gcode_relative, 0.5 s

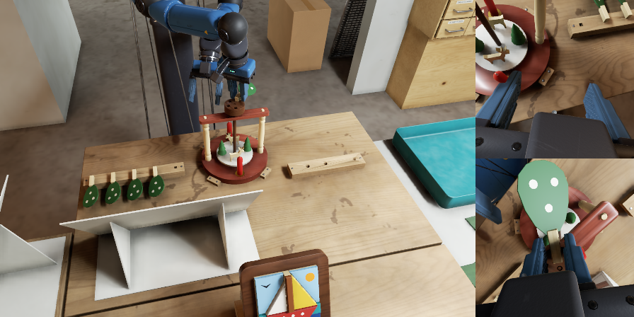R 510 233 1105, -15 8 -99, 48 88 0, 24. L 412 127 1020, 64 -18 -74, -27 -96 0, 78. Base. Camera 1407 154 1735, -71 6 -71, 8 100 0

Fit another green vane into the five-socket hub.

T1 G91 G1 X12.6 Y-8.7 Z17.0 A0.0 B-0.1 C-1.0 S31.8
